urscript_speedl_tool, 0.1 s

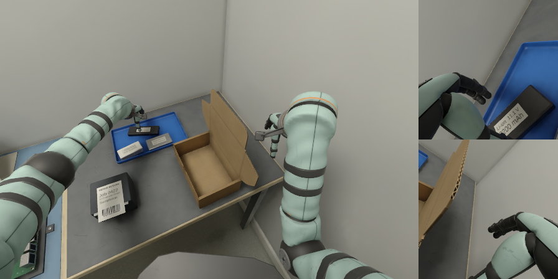R 168 410 333, 0 100 0, 7 0 100, 81, tips 13 -10 103, 18 89 104, 3 90 105. L -295 590 575, 0 100 0, 5 0 -100, 61, tips 13 -3 105, 17 -76 105, 3 -76 105. Base. Camera 656, 0 78 63, 100 0 0

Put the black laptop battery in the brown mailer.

speedl(in_tool([0.000, 0.000, 0.000, 0.00, 0.00, 0.00]), a=5) # right
rq_move(0) # right
set_thumb([0.000, 0.000, 0.000]) # right
set_index([0.000, 0.000, 0.000]) # right
set_middle([0.000, 0.000, 0.000]) # right
speedl(in_tool([0.000, 0.000, 0.000, 0.00, 0.00, 0.00]), a=5) # left
rq_move(62) # left
set_thumb([0.000, 0.000, 0.000]) # left
set_index([0.000, 0.000, 0.000]) # left
set_middle([0.000, 0.000, 0.000]) # left
set_base([0.000, 0.000, 0.00])
